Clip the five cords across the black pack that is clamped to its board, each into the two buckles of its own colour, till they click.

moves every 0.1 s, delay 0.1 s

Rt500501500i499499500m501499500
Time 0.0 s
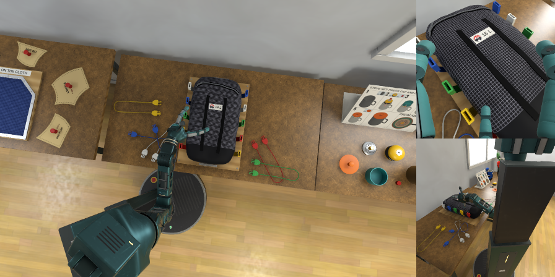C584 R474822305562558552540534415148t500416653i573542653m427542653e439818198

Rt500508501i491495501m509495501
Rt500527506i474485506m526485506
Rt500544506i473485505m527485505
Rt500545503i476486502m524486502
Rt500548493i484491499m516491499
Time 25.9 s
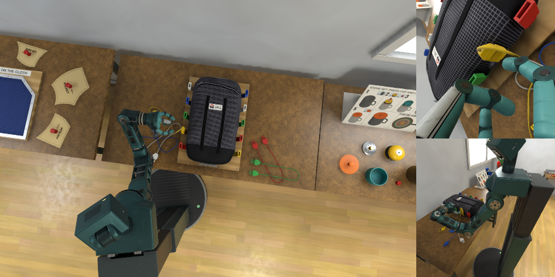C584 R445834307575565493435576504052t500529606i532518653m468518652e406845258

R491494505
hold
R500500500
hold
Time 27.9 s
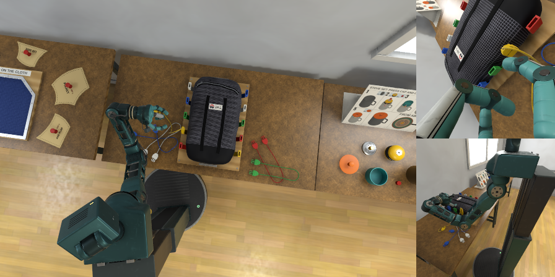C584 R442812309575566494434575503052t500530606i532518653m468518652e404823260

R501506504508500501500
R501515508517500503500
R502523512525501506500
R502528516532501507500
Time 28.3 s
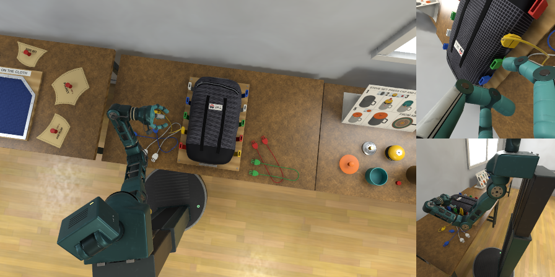C584 R443818313572569509431569520052t500530606i532518653m468518652e406825257

R502533518537502509500
R501536519540503511500
R499535519540505512500
R497534517539507513500
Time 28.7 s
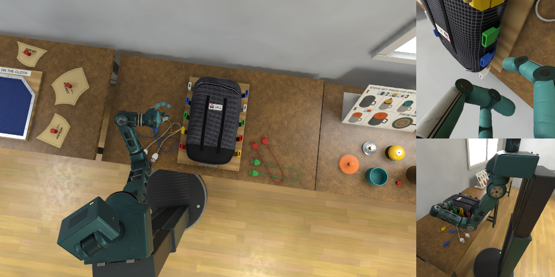C584 R443833322563564545424535555052t500529607i532518653m468518652e409830248

R495532515537509515500
R493531513536512517500
R491529512535515518500
R488526510533517519500
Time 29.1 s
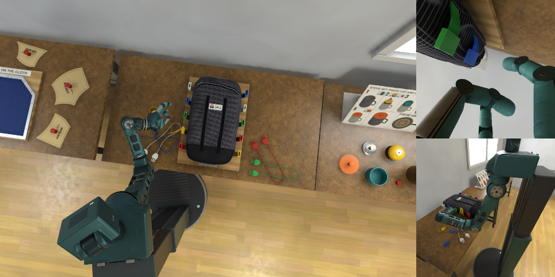C584 R440847328559548565434482573052t500530606i532518653m468518652e411833242

R485522509532520521500
R484520508530523522500
R482517506526525523500
R479514505524527523500
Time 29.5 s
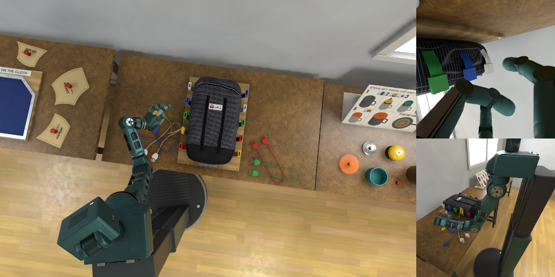C584 R433856331568539563474434570052t500529607i532518653m468518652e409831245

R478510504521530523500
R477507503518532524500
R477504502515533524500
R477502501512533523500
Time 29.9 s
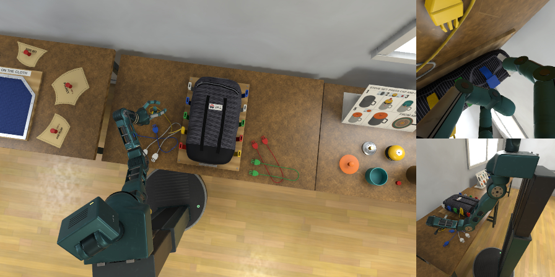C584 R423860332577550540529417547052t500530606i532518653m468518652e404826256

R478499500510534523500
R479498500508533522500
R482500500505528518500
R487504500503522514500
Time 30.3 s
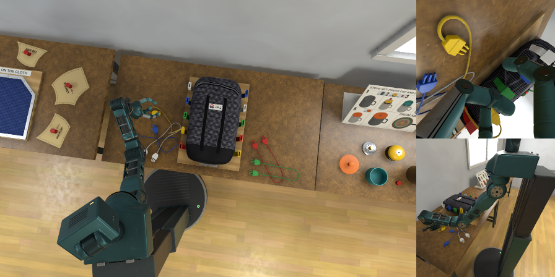C584 R413861331571570510569429513052t500529606i532518653m468518652e403819265

R492509500501514509500
R496511500501508505500
R498508500
R500503499
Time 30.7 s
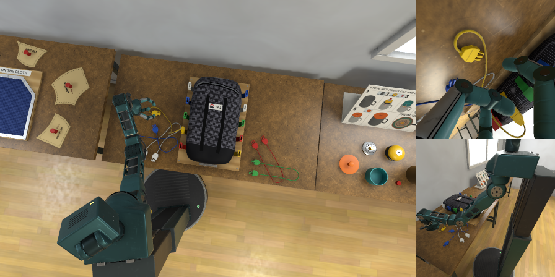C584 R411864331565576501576435501052t500530606i532518653m468518652e404817267

hold
hold
R497510499500504501500
R495520498500507501500
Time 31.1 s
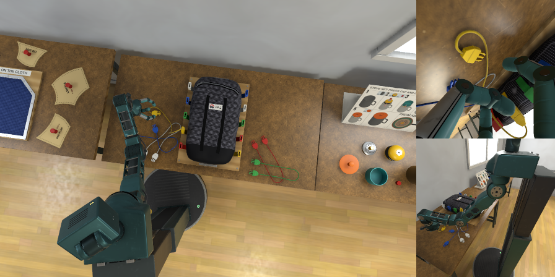C584 R410866331564576500576436500052t500530606i532518653m468518652e404817267

R496524499499505501500
R498523500
R500518500
R500513500
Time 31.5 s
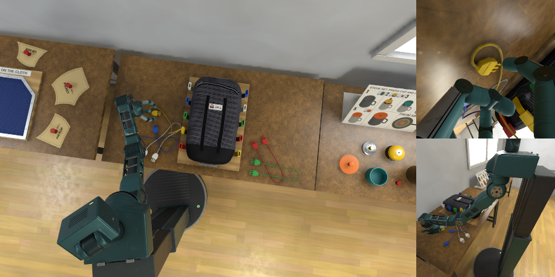C584 R409876330564577496577436497052t500529607i532518653m468518652e404816268

R500508500501500500500
R500504500
R500502500
hold
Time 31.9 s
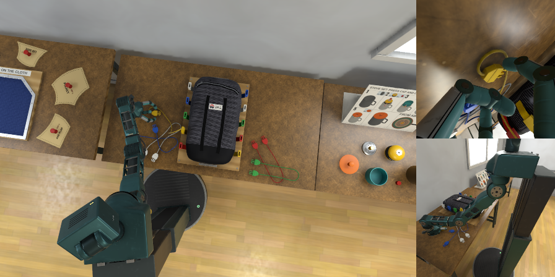C584 R409878330564577497577436496052t500530606i532518653m468518652e403816268

hold
hold
Ri492495500m509495500
Ri484491500m515491501
Ri484491500m515491501
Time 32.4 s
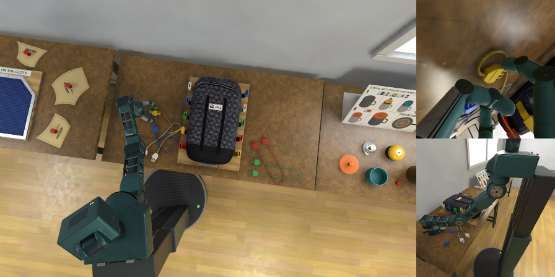C584 R409878330564577497577436496047t500529606i529517653m472516652e404816268

Ri487492499m512493500
Ri485491497m514492497
Ri480488494m520488493
hold
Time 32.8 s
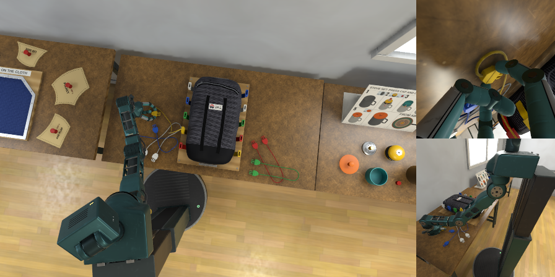C584 R409878330564577497577436496036t500530606i522513656m478513656e403816268

hold
hold
hold
R501491500500499499500
R503478500500498497500
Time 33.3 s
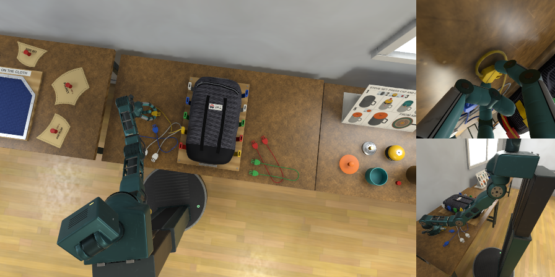C584 R409877330564577497576436496036t500530606i521512657m479512656e403817268

R506465500502495491500
R509456498505491484500
R511450496508488477500
R514445495510487472500
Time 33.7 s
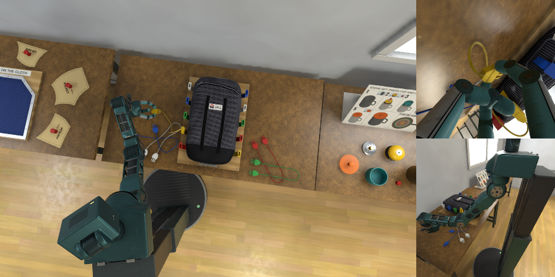C584 R412861331576564509565424500036t500529607i522512657m479512656e401820262

R516443493510488472500
R517442492509489473500
R518442491507490474500
R518442489505491475500
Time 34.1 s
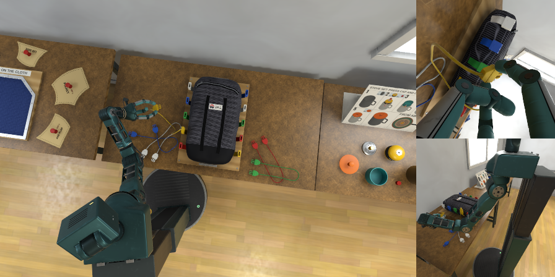C584 R420835328591528531531405496036t500530606i522512657m479512656e400826253

R517443488504492476500
R517443488502494477500
R518443487500496478500
R518443486498497479500
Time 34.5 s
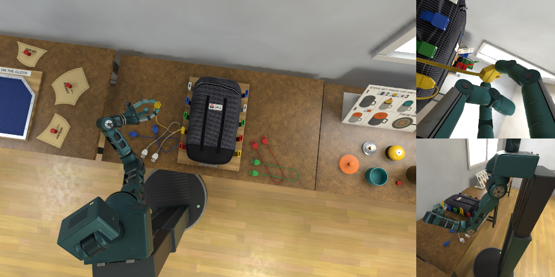C584 R428809323591496542499400493036t500529606i522512657m479512656e401829248

R520443486496499479500
R521443486494501480500
R524444485491503482500
R527447485488504483500
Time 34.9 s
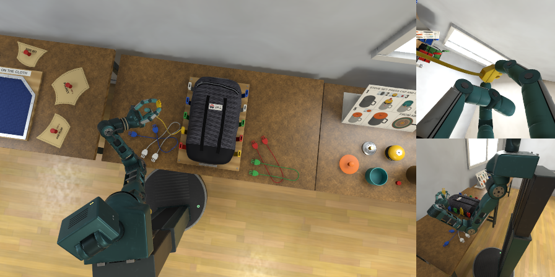C584 R436784317585473545470405501036t500530606i522512657m479512656e402828250

R531450484485506485500
R535454483481508486500
R541460483477508488500
R546468483473509491500
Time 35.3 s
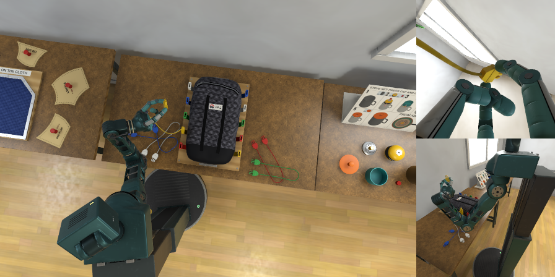C584 R451762310583467545452417527036t500530606i522512657m479512656e405824259

R552478483469509493500
R556489484466508495500
R556501484464507496500
R556510484463505497500
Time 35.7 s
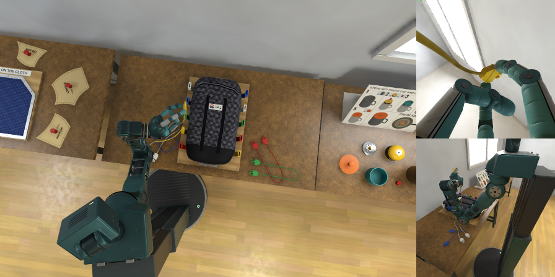C584 R474755302586481548450445567036t500529606i522512657m479512656e419819267

R553519484462504499500
R550525483462503500500
R547531482462502501500
R543536481462502502500
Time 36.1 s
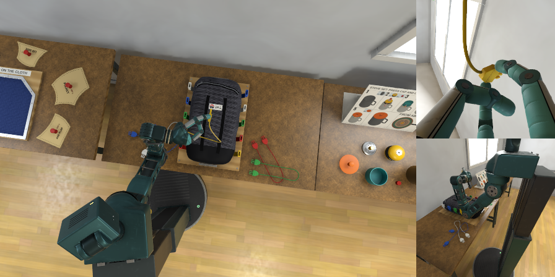C584 R498764295588506547454491588036t500530606i522512657m479512656e434822261

R539540481462501503500
R535542481462500504500
R531544481463499505500
R528545481463499506500
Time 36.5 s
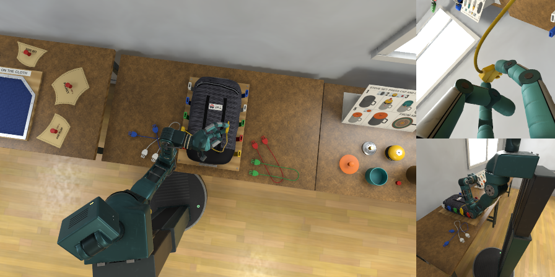C584 R515783286587535534453539579036t500529607i522512657m479512656e440827250

R525547481463498506500
R523548480463497507500
R522549480464496507500
R520549481466495507500
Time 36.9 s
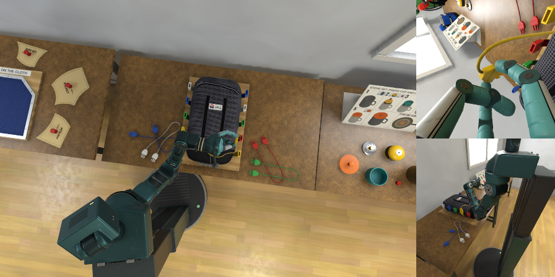C584 R526804277582556511445570545036t500530606i522512657m479512656e441831240

R517545484472496506500
R513539487478496505500
R508532492486497504500
R503524495493498502500
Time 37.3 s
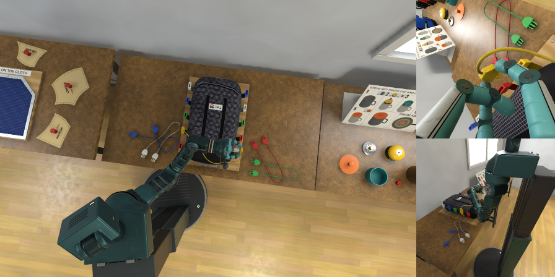C584 R533824270576564492437577512036t500529606i522512657m479512656e439834234

R501513498
R500504500500500500500
hold
hold
